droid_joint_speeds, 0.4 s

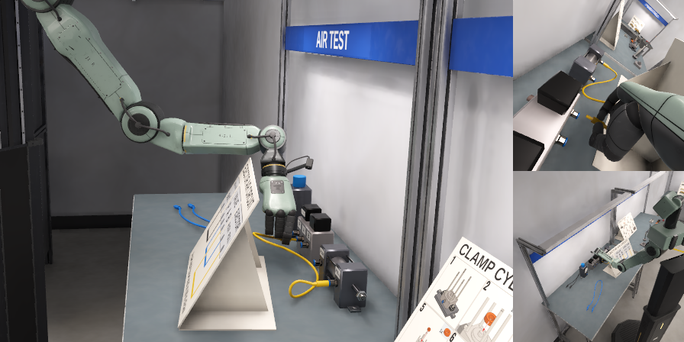R joints -19 31 59 -32 -85 84, 699 105 60, -2 8 -100, 45 -89 -8, 0, tips 23 44 128, 25 67 130, 8 54 75, -14 52 67. Torso joints 830. Base. Camera 1204 -1321 565, -37 91 -21, 92 38 3

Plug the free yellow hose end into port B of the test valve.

[0.00, 0.02, -0.17, 0.00, 0.10, 0.14, 1.00, -0.004, -0.032, 0.020, -0.007, 0.026, 0.022, 0.000, 0.003, -0.005, -0.001, -0.001, -0.004, 0.000, 0.000, 0.000, 0.000]
